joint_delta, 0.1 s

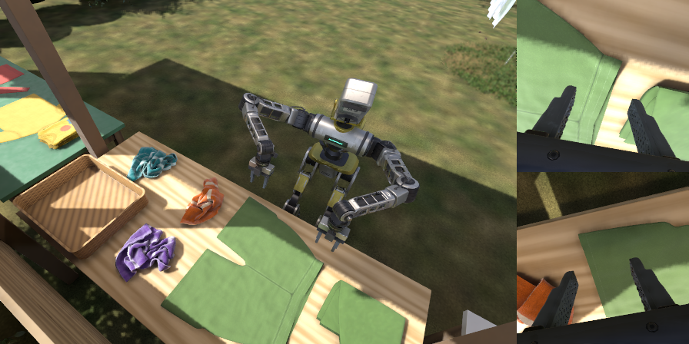R joints 124 52 -119 109 -79 77 -127, 450 -237 953, 17 0 -99, 1 100 0, 60. L joints 106 26 -104 69 100 -82 41, 581 159 958, 17 0 -98, 2 100 0, 60. Torso joints 334. Base. Camera 1157 118 1936, -59 -30 -75, -51 86 6

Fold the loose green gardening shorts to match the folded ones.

R496500498499496496502500 L496499500499498503500500 B500500500
